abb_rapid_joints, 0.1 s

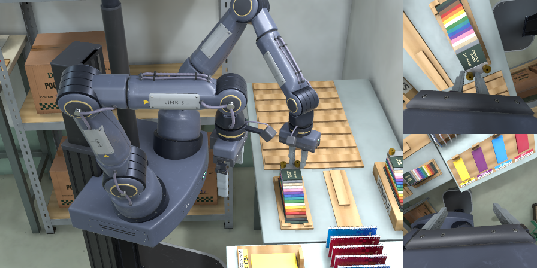R joints -20 0 -4 97 -19 89 17, 358 -226 313, 0 0 -100, 0 -100 0, 110. L joints -2 35 13 104 -35 52 -63, 452 141 77, 0 1 -100, -98 19 0, 24. Torso joints 490. Base. Camera 651 -1148 1170, -29 74 -61, 94 34 -4
T_ROB_R: MoveAbsJ [-19.5,-0.3,-3.8,97.3,-19.3,88.8,17.2], vmax, fine, tool0;
T_ROB_R: g_MoveTo 110.0;
T_ROB_L: MoveAbsJ [-2.1,34.6,13.0,104.0,-35.2,52.5,-63.4], vmax, fine, tool0;
T_ROB_L: g_MoveTo 23.8;
Set_torso [489.8];
Set_base [0.0,0.0,0.0];

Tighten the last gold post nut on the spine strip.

T_ROB_L: MoveAbsJ [-7.0,34.1,6.6,103.9,-30.9,51.1,-37.8], vmax, fine, tool0;
